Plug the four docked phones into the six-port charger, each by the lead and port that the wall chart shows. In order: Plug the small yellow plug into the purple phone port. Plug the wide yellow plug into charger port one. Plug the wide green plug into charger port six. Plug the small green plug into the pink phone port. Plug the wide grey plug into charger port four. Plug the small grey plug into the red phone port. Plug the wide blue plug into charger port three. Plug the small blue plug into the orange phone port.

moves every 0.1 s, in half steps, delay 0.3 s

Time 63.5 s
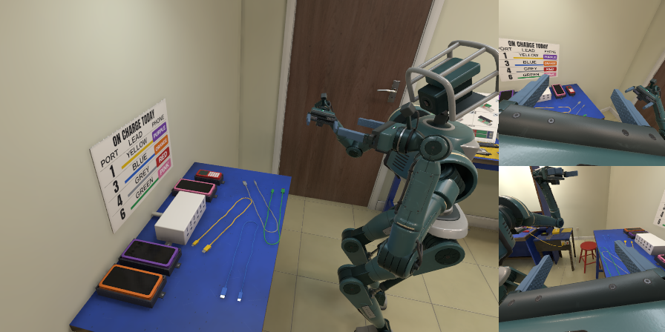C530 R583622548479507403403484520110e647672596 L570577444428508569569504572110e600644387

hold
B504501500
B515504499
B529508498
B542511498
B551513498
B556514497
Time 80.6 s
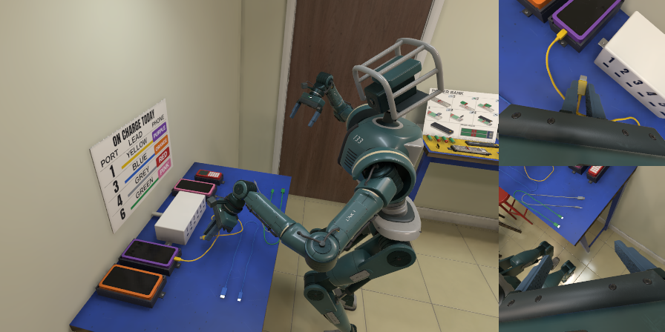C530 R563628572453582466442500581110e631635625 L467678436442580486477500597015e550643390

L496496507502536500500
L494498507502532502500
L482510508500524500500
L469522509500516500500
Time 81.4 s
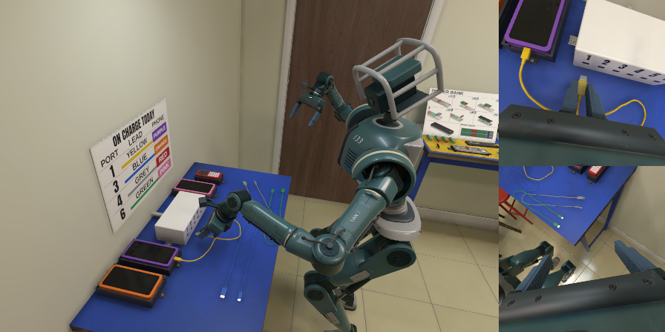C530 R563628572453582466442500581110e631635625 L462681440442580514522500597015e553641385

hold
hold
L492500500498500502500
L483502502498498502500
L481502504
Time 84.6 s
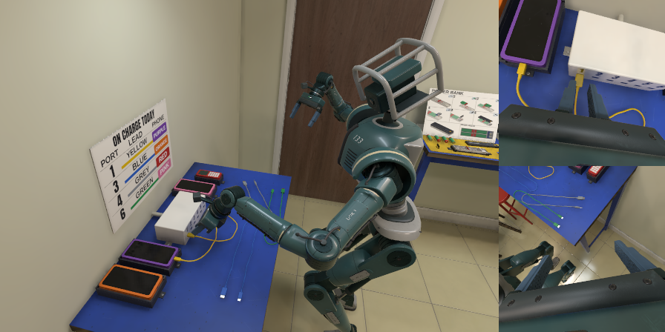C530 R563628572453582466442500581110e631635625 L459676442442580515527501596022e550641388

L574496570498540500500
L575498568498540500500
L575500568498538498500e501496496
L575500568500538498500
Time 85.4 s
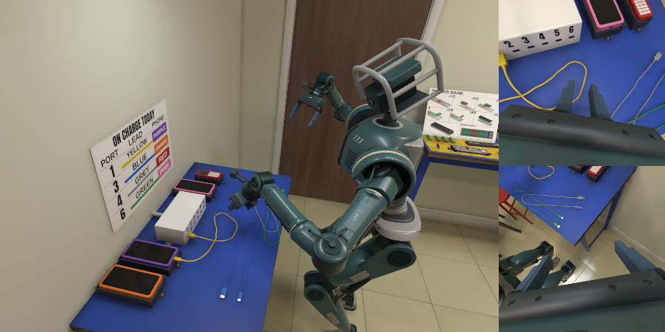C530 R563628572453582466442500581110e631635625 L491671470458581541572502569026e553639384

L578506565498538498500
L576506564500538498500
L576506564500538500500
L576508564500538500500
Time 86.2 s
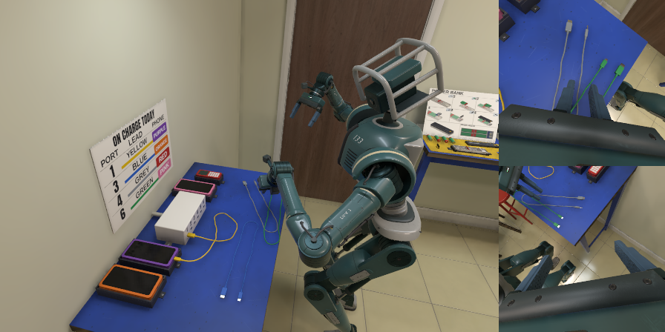C530 R563628572453582466442500581110e631635625 L522673496487582555598502521026e546646396

L542534532500528498500
L527528518500518498500
L512518509500508500500
L503508503
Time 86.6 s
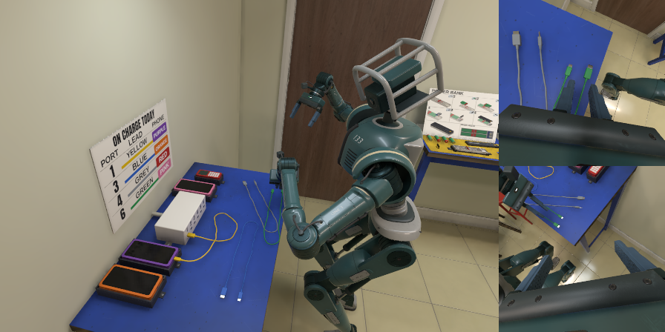C530 R563628572453582466442500581110e631635625 L540678510505583556599501490026e542651406

L500502500500502500500
hold
hold
L498502508500500500496
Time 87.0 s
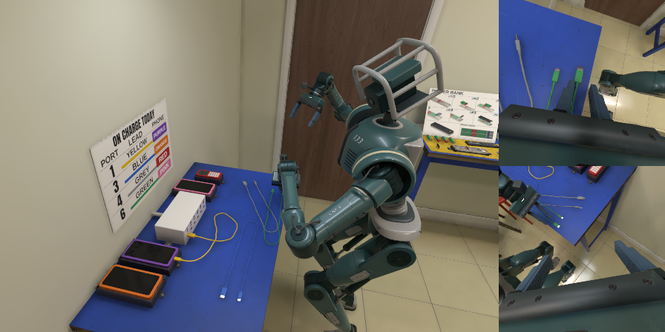C530 R563628572453582466442500581110e631635625 L543682513510583555598500481026e542653409

L498506516
L498512526
L497518530
L499522522500502500500
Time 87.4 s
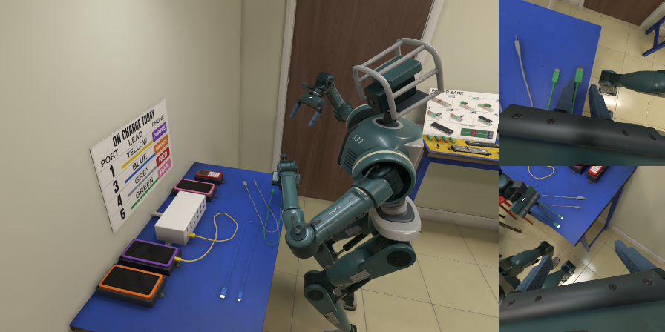C530 R563628572453582466442500581110e631635625 L543682513511583555598500480024e542653410

L500524510
L500522502
L500518500
L500510500
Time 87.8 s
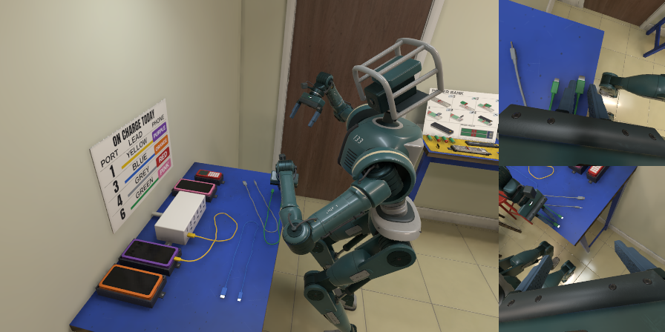C530 R563628572453582466442500581110e631635625 L543686519511583555598500480022e541655415

L500504500
hold
L500504500500500500478
hold
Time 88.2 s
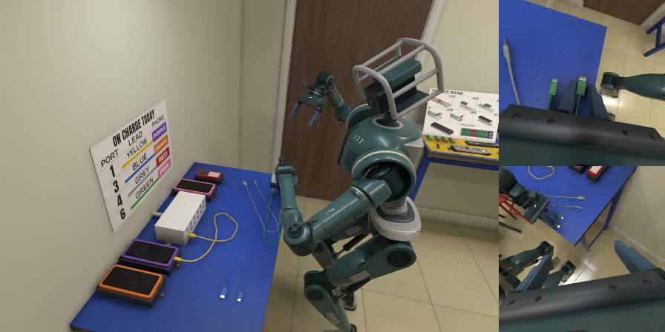C530 R563628572453582466442500581110e631635625 L543689519511583555598500479022e542657415

hold
hold
hold
hold
L496492499500496498500
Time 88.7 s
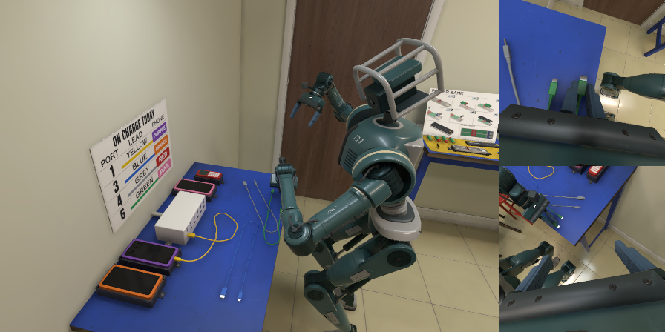C530 R563628572453582466442500581110e631635625 L543689519511583555598501479015e542657415

L493478496500492498500
L482456490500484500500
L467446482498476500500e487468485
L452456475500470500500
L444476467500466500500
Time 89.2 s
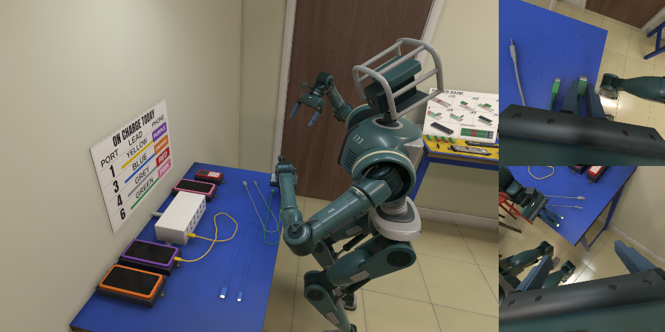C530 R563628572453582466442500581110e631635625 L542686519510582556599500484015e541656414

L439486463500464500500
L439488463500462500500
L438492465500462500500
L439494463500462500500
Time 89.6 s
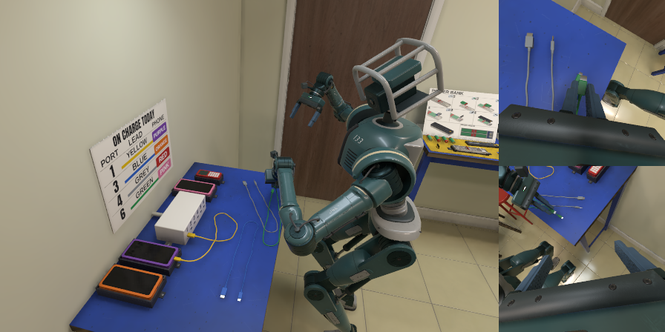C530 R563628572453582466442500581110e631635625 L531678513496583556600500507015e540651410

L437494463498462500500
L437494463498464500500
L439496461500464502500
L439498461500462502500
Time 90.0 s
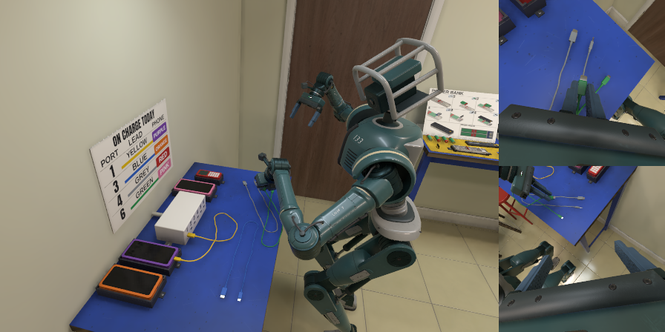C530 R563628572453582466442500581110e631635625 L517676505480583553593500536015e542649404

L439500461500462500500
L439500461500462500500
L439502460500464500500
L439502460500464500500
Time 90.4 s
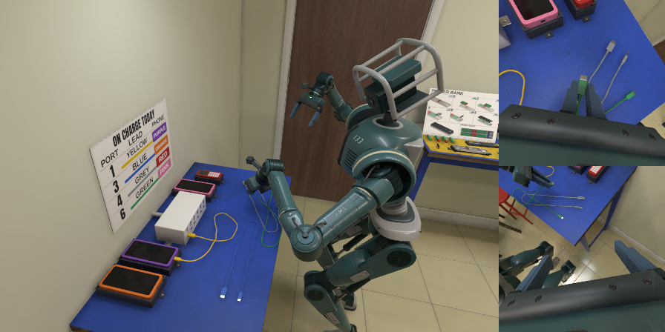C530 R563628572453582466442500581110e631635625 L504675496466583545580500560015e543648402

L441504462500462500500
L441504462500462500500
L439508461500464502500
L439510463500464502500
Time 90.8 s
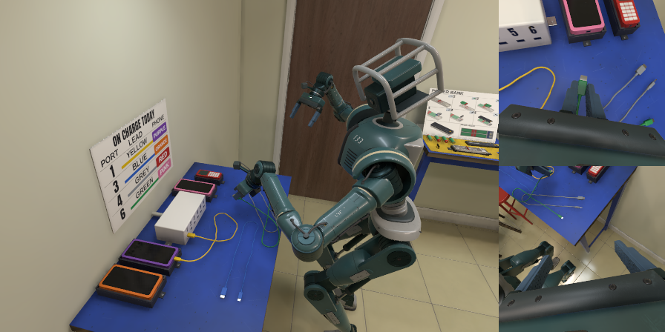C530 R563628572453582466442500581110e631635625 L490676488455583534560499580015e543647401

L440518474500468500500
L442524485498472500500
L456524496498482500500
L471518502500490502500
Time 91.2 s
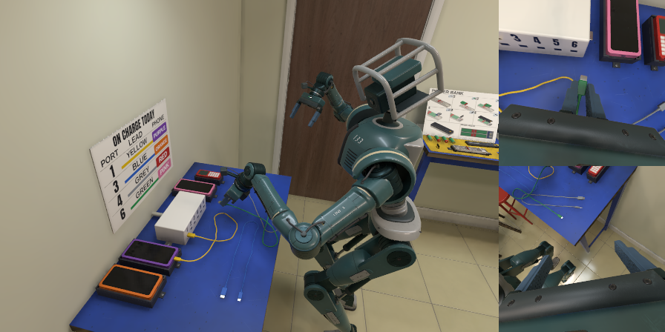C530 R563628572453582466442500581110e631635625 L477678480447583520535500594015e542648404

L487510501
hold
L500500500
hold
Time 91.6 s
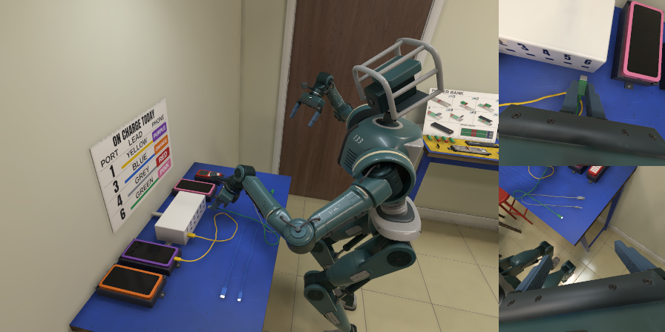C530 R563628572453582466442500581110e631635625 L468682479445583513524500597015e540649410

L498500502
L491498502
L485498503498500500500
L481498504
L481500504
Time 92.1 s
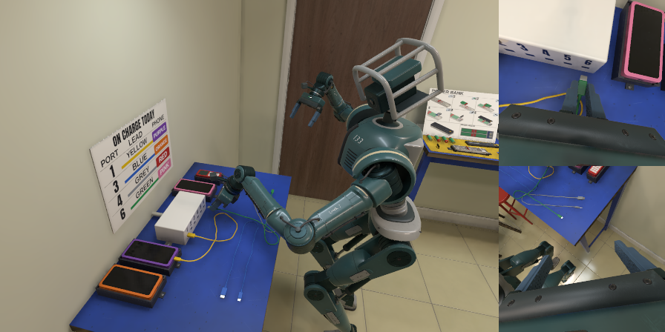C530 R563628572453582466442500581110e631635625 L468683479445583513524500597015e540649410

L480500506
L481500504
L479500503500498502500
L476500505
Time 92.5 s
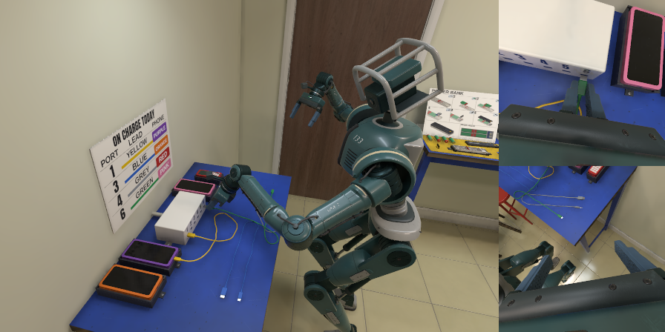C530 R563628572453582466442500581110e631635625 L465682480446583512524501597015e538649413

hold
hold
L489500502
L496500501
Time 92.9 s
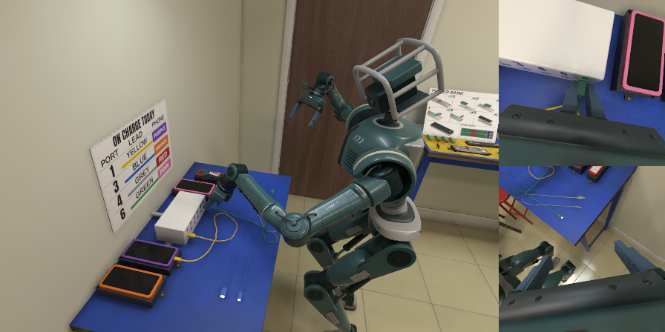C530 R564628572453582466442500581110e631635625 L462682481446583512523502597015e537648415

L498500500
L502500498
hold
hold
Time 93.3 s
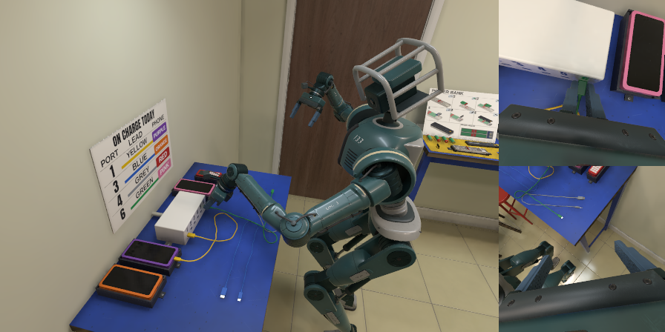C530 R563628572453582466442500581110e631635625 L462682481446583511523502597015e537648415

hold
L502498500500500500510
L502498500500500500507
hold
hold
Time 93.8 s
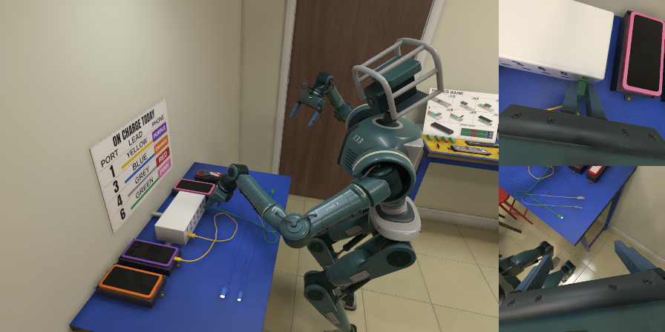C530 R563628572453582466442500581110e631635625 L462683481445583512523502597015e537649414

L502494498
L509484496
L523468499500504500500
L540454505500512500500
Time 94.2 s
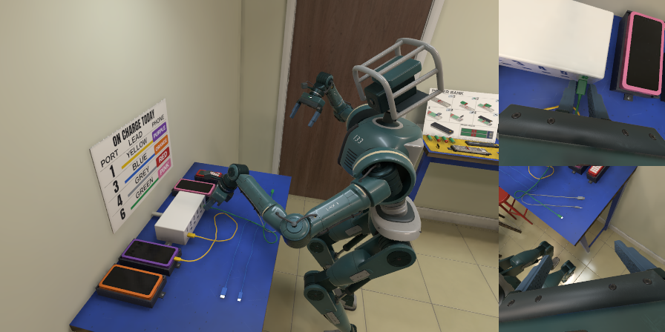C530 R563628572453582466442500581110e631635625 L463682480445583512523502597022e537649414

L552456514500522500500
L554474525500532498500
L553488530500538498500
L552494532500538500500
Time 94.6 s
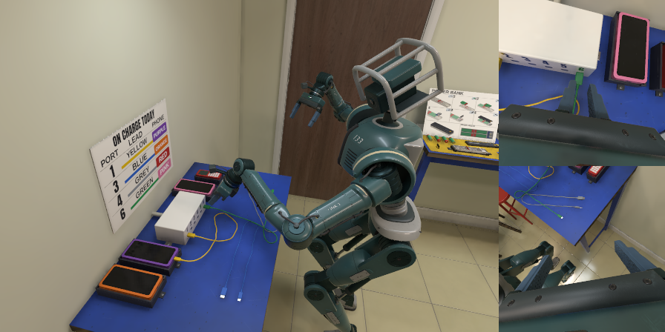C530 R563628572453582466442500581110e631635625 L469674481445582515529501596022e538647411

L554496533500538500500
L554498533500538500500
L553500530500538498500
L553500530502538498500
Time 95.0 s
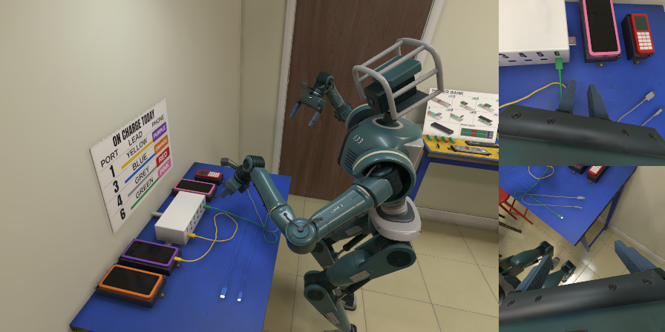C530 R563628572453582466442500581110e631635625 L481672487452583530554501584022e540646406

L554500531502538500500
L554502531500538500500
L554504531500538500500
L554504531500538498500
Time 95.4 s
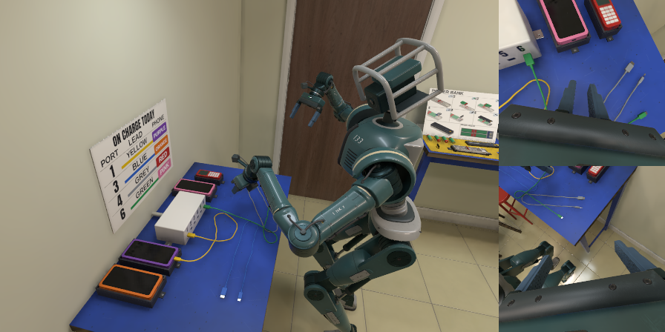C530 R563628572453582466442500581110e631635625 L493671494463583543576501565022e541646404

L554506531500538498500
L554506531502538500500
L555508529502538500500
L555510527500538500500
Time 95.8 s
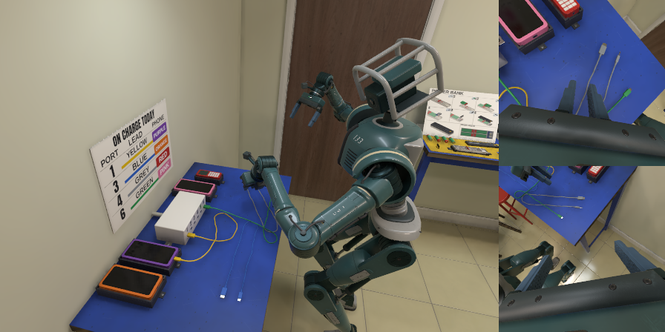C530 R563628572453582466442500581110e631635625 L505672501477583551591500540022e541647404

L555512527500538500500
L555512529500538500500
L553518527500536498500
L548528523500534498500
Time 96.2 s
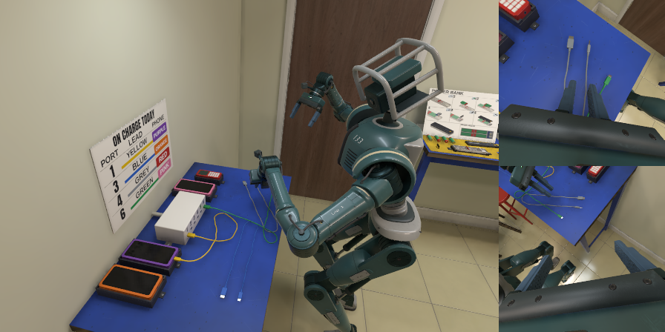C530 R563628572453582466442500581110e631635625 L517674507493582556599501512022e541648406

L535532516500528500500
L523528509500518500500
L511520505500510500500e502504500
Le500498498
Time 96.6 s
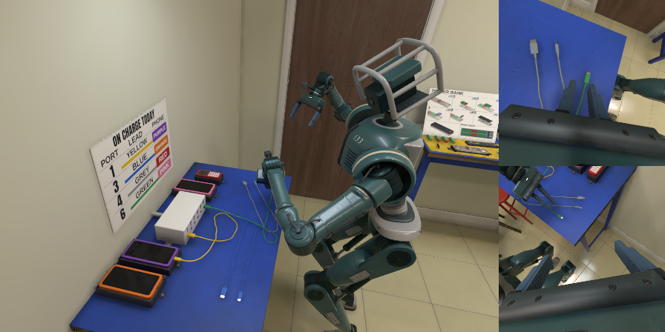C530 R563628572453582466442500581110e631635625 L528679512508582556599500486022e541651410

hold
hold
hold
L502504511500500500496
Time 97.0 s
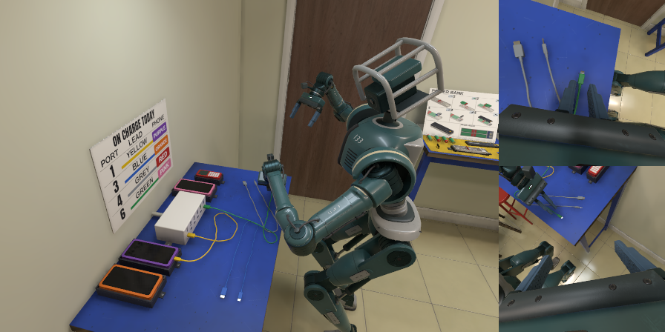C530 R563628572453582466442500581110e631635625 L530682513512582556598500479022e541652411

L503510521
L505522524
L502530519500498500500
L502530511
L501524504
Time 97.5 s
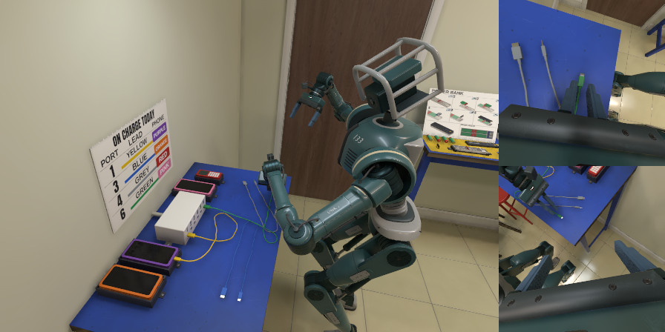C530 R563628572453582466442500581110e631635625 L531683515512582556598500479018e540653413

L500514500
hold
hold
L500504500500500500482
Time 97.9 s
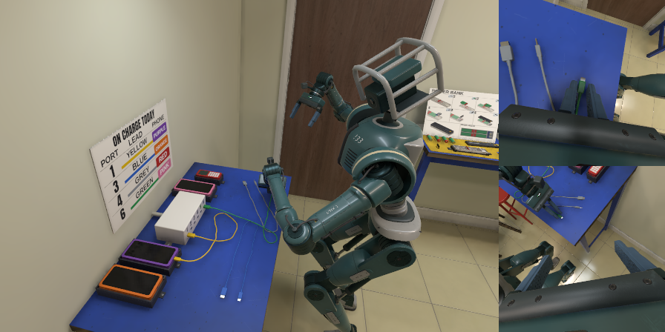C530 R563628572453582466442500581110e631635625 L531689518512582556598500480018e541656415

hold
hold
hold
hold
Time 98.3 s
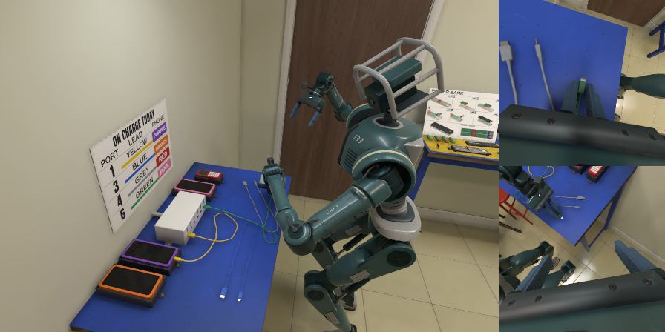C530 R563628572453582466442500581110e631635625 L531689518511582556598501479012e541656415

hold
L496492499498498500500
L492476498498492500500
L482456498500484500500
L473446494500476500500
L465458492500470500500
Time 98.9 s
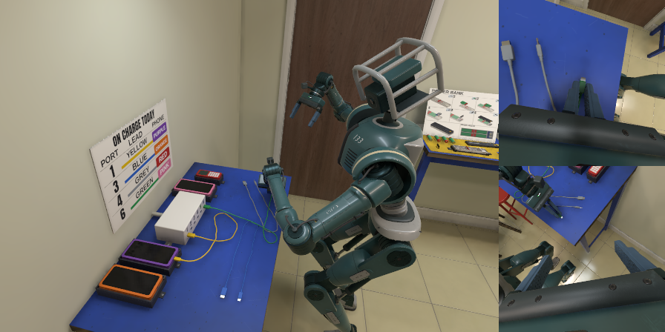C530 R563628572453582466442500581110e631635625 L531689518511582556598500480011e541656415

L457476490500466500500
L455488490500464500500
L453490489500462500500
L453492489500462500500
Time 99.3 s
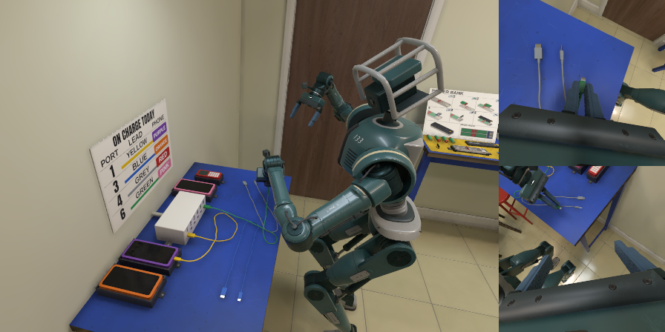C530 R563628572453582466442500581110e631635625 L524679517500582557600500500011e539652414

L453494489500462500500
L453496489500462500500
L453496489500462500500
L454496487500462500500
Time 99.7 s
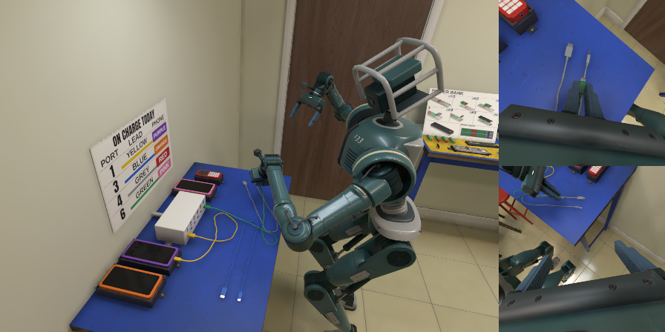C530 R563628572453582466442500581110e631635625 L514677514484582554596500529011e539651413

L456498488500462500500
L456500488500462500500
L454500487500462500500
L454500485500462500500
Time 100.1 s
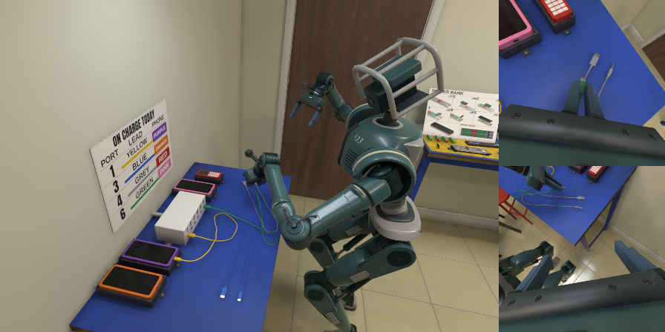C530 R563628572453582466442500581110e631635625 L504676512469582548583500555011e538651415

L456502486500462502500
L456502486500464502500
L456504486500464500500
L454506485500462500500
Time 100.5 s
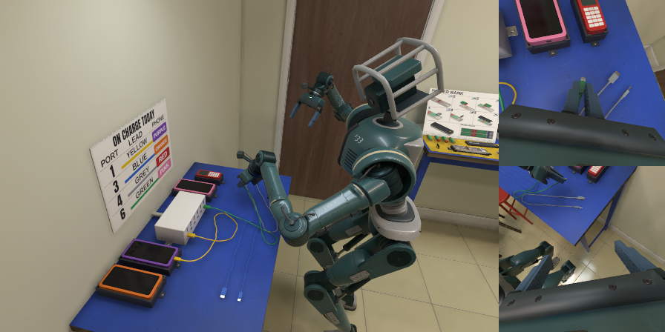C530 R563628572453582466442500581110e631635625 L494676509457582537564499577011e537651418

L456508488500462500500
L454516494500468500500
L453522498500476500500
L461522501500484500500
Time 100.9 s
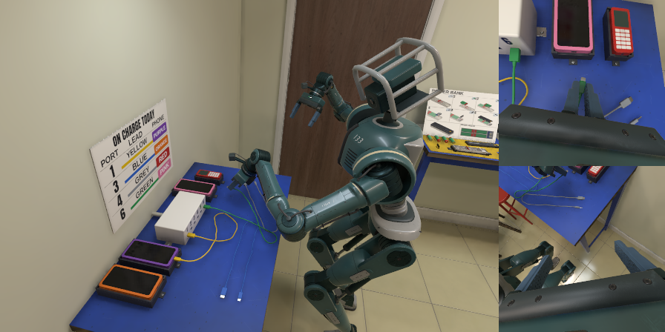C530 R563628572453582466442500581110e631635625 L484677506448582523540500592011e536652424

L472518504500492500500
L487510503500496502500
hold
hold
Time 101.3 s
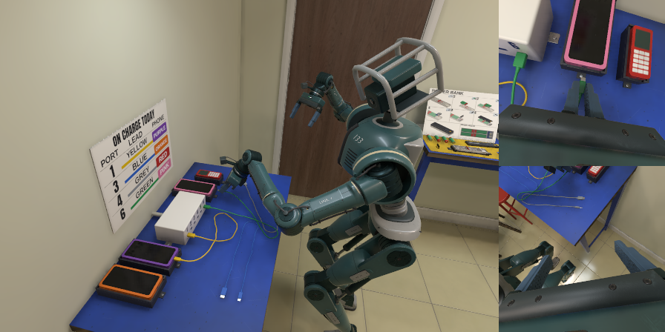C530 R563628572453582466442500581110e631635625 L476681506445582515525499597011e535652430

hold
L491500502498500500500
L485500503
L483498504498500500500
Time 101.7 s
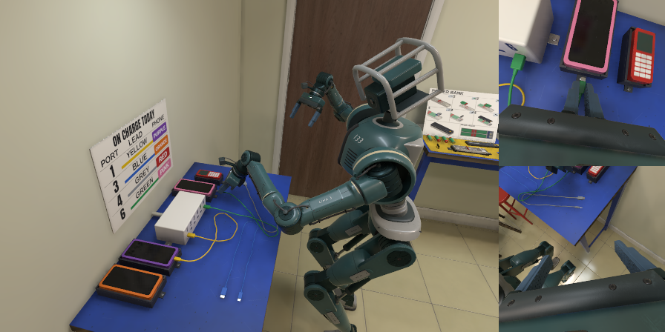C530 R563628572453582466442500581110e631635625 L474682506444582513523500597011e535652431

L483498504
L483500504
L483500502
L481500504
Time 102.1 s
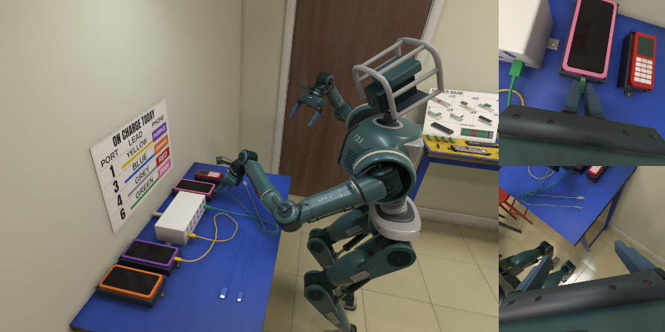C530 R563628572453582466442500581110e631635625 L471682507444582512523501597011e534651433

L476500505
hold
hold
L491498502
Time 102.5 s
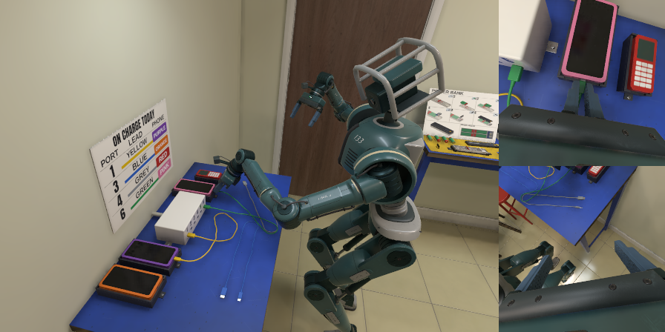C530 R564628572453582466442500581110e631635625 L469682507446583512523501597011e534650435

L498498502
L502498500
L504500499
L504500499
hold
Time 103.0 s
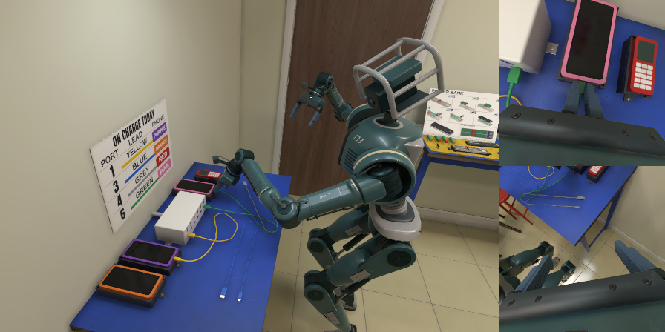C530 R563628572453582466442500581110e631635625 L469682508445583512523501597011e534650436

hold
L504500499500500500510
L504500499500500500507
hold
hold
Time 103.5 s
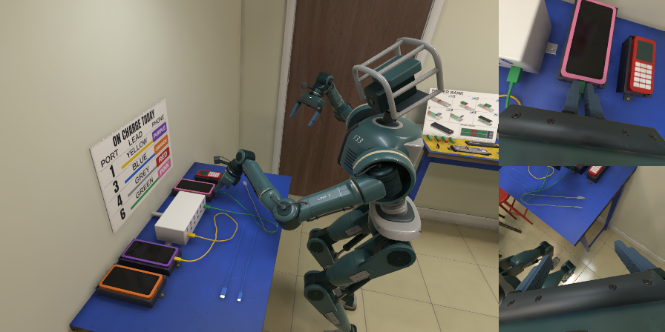C530 R563628572453582466442500581110e631635625 L469682507444582512523501597011e534650435

L502494498
L509482498
L519468498500504500500
L531454501500510500500
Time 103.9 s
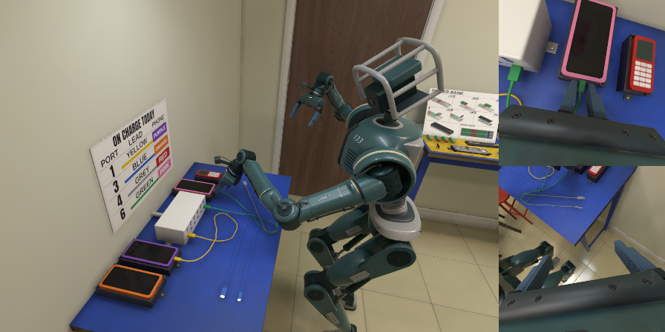C530 R563628572453582466442500581110e631635625 L469682507444582512523501597018e534650434

L537458508500518500508
L535478518500528500500
L531494526500536500500
L531500528502540500500
